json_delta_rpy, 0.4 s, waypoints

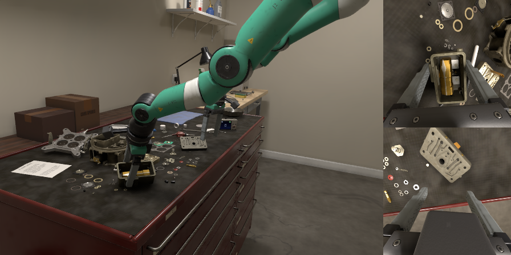R 473 -120 73, 14 2 -99, 0 -100 -2, 80. L 472 297 43, 45 -11 -89, 77 -46 44, 68. Base. Camera -169 814 406, 60 -76 -26, -78 -63 4

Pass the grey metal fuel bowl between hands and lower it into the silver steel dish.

{"right": {"position": {"x": 22.9, "y": 24.0, "z": 2.6}, "rotation": {"roll": -1.3, "pitch": -8.2, "yaw": 11.4}}, "left": {"position": {"x": 20.3, "y": -15.8, "z": 50.4}, "rotation": {"roll": -0.1, "pitch": -8.7, "yaw": 0.0}, "grip": 0.73}}
